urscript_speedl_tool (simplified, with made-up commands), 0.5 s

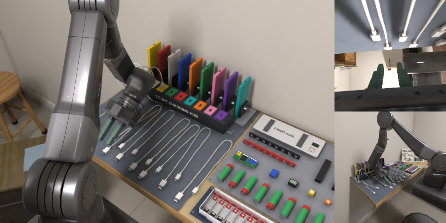R -212 782 728, -51 50 -70, 80 0 -59, 27. Base. Camera 836, -1 67 74, 100 2 0

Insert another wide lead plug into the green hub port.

speedl(in_tool([0.054, -0.004, 0.024, 0.03, -0.01, 0.02]), a=5)
rq_move(193)
set_base([0.000, 0.000, 0.000])
